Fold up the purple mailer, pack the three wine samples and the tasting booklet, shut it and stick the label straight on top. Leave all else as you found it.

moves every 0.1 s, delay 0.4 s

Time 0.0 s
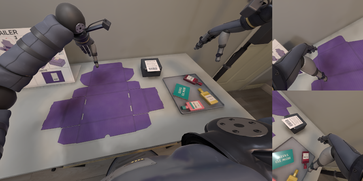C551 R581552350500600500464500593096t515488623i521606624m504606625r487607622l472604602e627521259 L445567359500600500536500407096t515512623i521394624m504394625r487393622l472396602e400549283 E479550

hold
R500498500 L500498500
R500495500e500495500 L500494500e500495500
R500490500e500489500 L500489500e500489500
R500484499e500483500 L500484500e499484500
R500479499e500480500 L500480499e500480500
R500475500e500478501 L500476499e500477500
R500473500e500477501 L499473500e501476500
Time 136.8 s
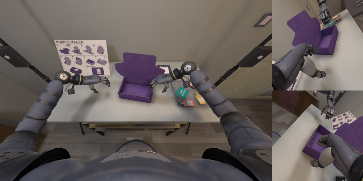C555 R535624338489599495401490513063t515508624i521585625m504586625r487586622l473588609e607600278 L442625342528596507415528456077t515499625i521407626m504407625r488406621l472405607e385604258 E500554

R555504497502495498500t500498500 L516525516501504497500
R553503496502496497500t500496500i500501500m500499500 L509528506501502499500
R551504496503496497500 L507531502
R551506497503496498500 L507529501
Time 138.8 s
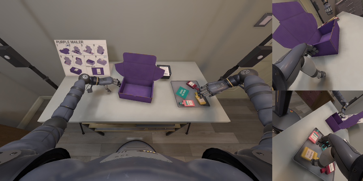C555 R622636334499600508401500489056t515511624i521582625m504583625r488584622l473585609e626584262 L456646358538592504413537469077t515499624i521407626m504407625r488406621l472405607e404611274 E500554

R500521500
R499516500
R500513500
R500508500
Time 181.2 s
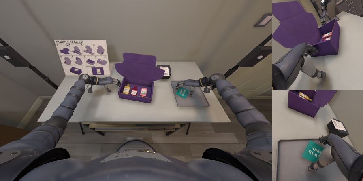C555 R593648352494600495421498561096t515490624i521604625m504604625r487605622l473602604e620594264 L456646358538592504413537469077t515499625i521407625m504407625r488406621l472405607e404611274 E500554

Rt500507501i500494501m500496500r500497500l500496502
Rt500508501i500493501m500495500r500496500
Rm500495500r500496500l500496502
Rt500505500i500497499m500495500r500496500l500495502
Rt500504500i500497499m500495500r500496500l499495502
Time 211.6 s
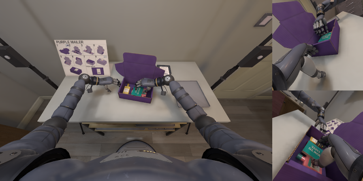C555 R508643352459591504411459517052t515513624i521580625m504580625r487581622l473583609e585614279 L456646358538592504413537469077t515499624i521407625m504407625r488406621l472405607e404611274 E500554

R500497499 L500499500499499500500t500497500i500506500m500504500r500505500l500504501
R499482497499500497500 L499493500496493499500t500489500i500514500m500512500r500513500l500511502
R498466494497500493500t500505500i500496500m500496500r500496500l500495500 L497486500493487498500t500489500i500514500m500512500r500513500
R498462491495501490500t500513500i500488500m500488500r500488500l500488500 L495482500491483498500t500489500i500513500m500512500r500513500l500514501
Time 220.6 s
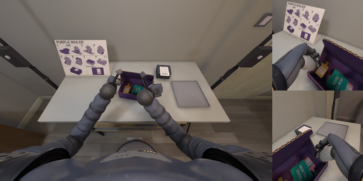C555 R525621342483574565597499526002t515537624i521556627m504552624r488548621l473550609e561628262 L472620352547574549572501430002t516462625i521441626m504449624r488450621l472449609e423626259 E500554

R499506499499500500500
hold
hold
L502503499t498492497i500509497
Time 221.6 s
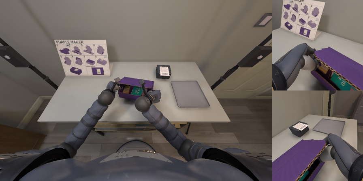C555 R525629338486574566598500521001t514538624i521555627m504552624r488546620l473550609e562630255 L470629349549574546568501427002t516463625i521441626m504449624r488451621l472449609e417627251 E500554

L500500501i499491499m500488502l500487500
Lr500490501
R499504500t500511496i499486495r499504501 Lt499502500i500500499r500492501l500496500
Li500503500
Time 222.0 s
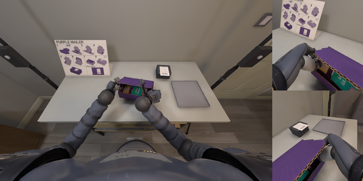C555 R525629338486574566598500521001t514538624i521555627m504552624r488546621l473550609e562630255 L470629349549574546568500427011t516466625i521436626m504445624r488447620l472443609e417627251 E500554

L499500498500501500500t500503500i500501500m500496500r500494500l500496500
L495499488501506500500e480494491
L489497480502512500500
L480496485502516500500i501500500
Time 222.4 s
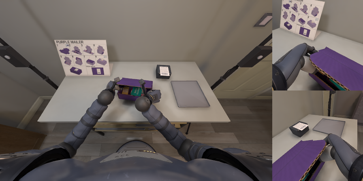C555 R525629338486574566598500521000t514538624i520555627m504552624r488545620l473550609e562630255 L470629349549574545568500426026t515473625i521429625m504434625r488435621l472431609e417627251 E500554

L474494497502518499500i501500500
Rt502512496i500486494r499505503 L472493508502519499500
L474492515501519500500t500504500i500497500m500497500r500496500l500496500
Ri499488495 L484490525498518502500t500512500i500489500m500488500r500488500l501491500
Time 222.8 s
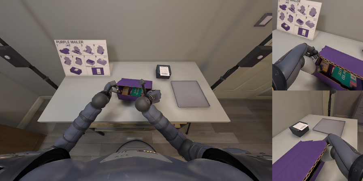C555 R525629338486574566598500521000t514538624i520554626m504552624r488546620l473550609e561630255 L467628343554574541559502419031t515476625i521430625m504430625r488430621l472428609e409624247 E500554

L495489534495517503500t500520500i500481500m500483500r500485501l500481499
Ri498487495 L503489540493517504500t500525500i500476500m500480501r500478501l500478496
L507489542491517505500t500521500i499483501m500479500r500479500l499482494
L509488542491517505500
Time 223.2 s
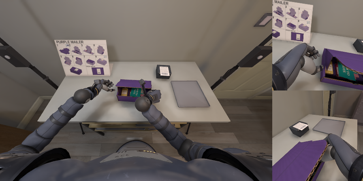C555 R525629338486574566598500521000t514538624i522553626m504552624r488545620l473550609e562630255 L457625347563573526534503406034t515478625i521428625m504428625r488428621l472426609e388610247 E500554

L510488540491517505500i500495500m500492499r500493499l500496498
L515491535491516505500
L522494528491515506500
L532499517490513508500
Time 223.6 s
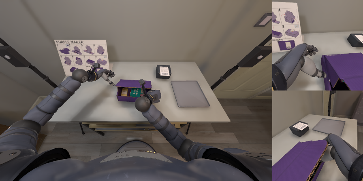C555 R525629338486574566598500522000t514538624i520553626m504552624r488546620l473550609e562630255 L458620363562578501509494401087t515505625i521402626m504403626r488402622l472402606e386599268 E500554

L541503508488512509500
L548507500488511509500
L551508496489509509500
Rt502511497i500486495r499506503 L550508495490508510500
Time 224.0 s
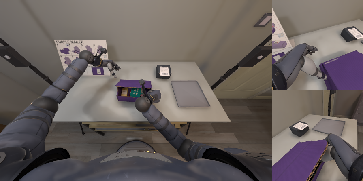C555 R525629338486574566598500522000t514538624i520553626m504552624r488546620l473550609e562630255 L465617375553581476487480403094t515507624i521399626m504399625r488398622l472400605e399592291 E500554

L548507495491508509500
L547506494492507508500
Rt502512496i498488495r498506503 L544506494494506508500
L527504497497504505500
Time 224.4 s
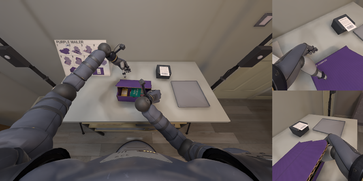C555 R525629338486574566598500522000t514538624i520553626m504552624r488546620l473550609e562630255 L485620374537581454476461411094t515507624i521399626m504399625r488398622l472400604e418586305 E500554

hold
L499500501500500500500
Ri499487495
hold
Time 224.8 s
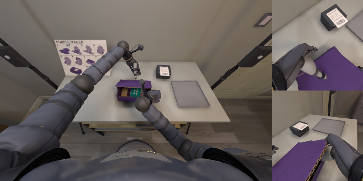C555 R525629338485574566598500521000t515538624i521553626m504552624r488546621l473550609e561630255 L503622371522579442473448419094t515507624i521399626m504399625r488398622l472400604e439579313 E500554

hold
hold
Rt503521491i500481491m500497498r499506503 L496505496498498500500
Rt505532483i499475487m500493497 L492510492497495500500e486507497
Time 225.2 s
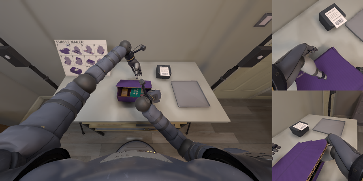C555 R525629338486574566598500522000t515539624i520553626m504552624r488546621l473550609e562630255 L504622371521579442473448419094t515507624i521399626m504399625r488398622l472400604e442578313 E500554

Rt506534482i499474486 L489512490496494500500e483509496
Rt504526488i500479490m501496498r499504502 L489511490496494501500
R500503500t501509497i499493497m501499499r500501501 L490511490496494501500
Rt499499500i498500500m500502500r500501500l500501500 L491510491496495500500
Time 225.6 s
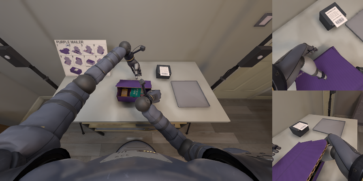C555 R525629338485574566598500522000t515539624i519553626m504552623r488546621l473550609e561630255 L503623370522578441474446420094t515507624i521399626m504399625r488398622l472400604e441579313 E500554

R501502501t499497500i499502500m500503500r500502500l500503500 L494507494497497500500
R501501501t500497500i499504500m500504500r499504500l500504500
R501500501t500497500i499505500m500505500r500504500l500505500 Lt497497501
R501499500t500490500i499515500m500511501r499521501l499515500
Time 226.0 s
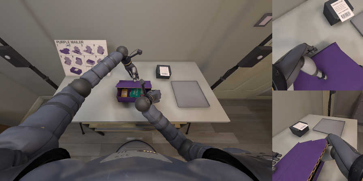C555 R525629338486574566598500522000t516539624i520553626m505551623r488546621l473550609e562630255 L499628366527575439482442421095t516509624i521399626m504399625r488398622l472400604e435583311 E500554

Ri501511500m500510502r498523502 Lt496496501
Rt500494500i502507499m500508502r500516501l500510500 L499501500
R500500500l500505500 Lt496496501
hold
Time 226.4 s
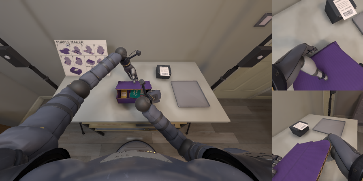C555 R525629338485574565598500522008t515534624i519558626m504556623r488549620l473555609e562630255 L498629364528573438484440422096t517510624i521399626m504399625r488398622l472400604e433585310 E500554

R500500499500499500500m500501500r500499500 Lt496496501
R501499490501492500500
R502498481501485500500t500505500i500497500m500496500r500497500l500496500 Lt497495501
R506497480501481500500i500496500m500495500r500496500l500495500e542497481
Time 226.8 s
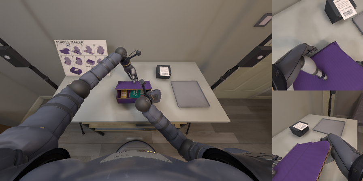C555 R525629338486574565598500522025t515527624i520567625m504566625r488568621l473568609e562630255 L498629364528573438483440422095t516509624i521399626m504399625r488398622l472400604e433585310 E500554

R510497485502480499500t500505500i500496500m500495500r500496500l500495500e547492485
R514497493502480499500t500504500i500496500m500495500r500496500l500495500e550487488 Lt498496500
R516496500501481500500t500504500i500496500m500495500r500496500l500495500e551482491
R517495502501481500500t500504500i500496500m500495500r500496500l500495500e553476493
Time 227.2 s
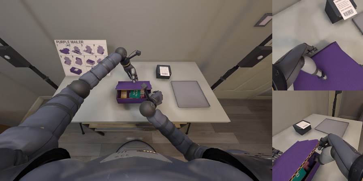C555 R525628333476574563593499536021t515529624i521565625m504565625r488566621l472567609e568630251 L498629364528573438483440422094t515508624i521399626m504399625r488398622l472400604e433585310 E500554

R517495501502481499500t500504500i500496500m500495500r500496500l500495500e553472493 L500502499502500500500
R515495500502481498500t500504500i500495500m500495500r500496500l500495500 L500504497509500500500t499497501
R511494498503484497500t500504500i500495500m500495500r500496500l500495500 L499506495516500499500
R499492494505490492500t500504500i500495500m500496500r500496500l500496500 L499506493518500499500t500497501
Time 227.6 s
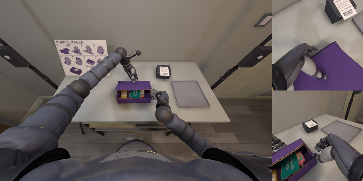C555 R531627330459573555579498561010t515534624i521560625m504558625r488561621l472561609e589625246 L498629364528573438483440422093t514507624i521399626m504399625r488398622l472400604e433585310 E500554

R487491489506496487500t500504500i500495500r500496500 L499507493517500499500t500496501
R478489486508499484500t500503499i500498499m500499499r500495500 L499507495516500499500
R476489486509501483500t502516494i500491497m500495498 L500507496514500499500
R476489485509502483500t504528486i499485493m500492496e465521508 L500506497513500499500
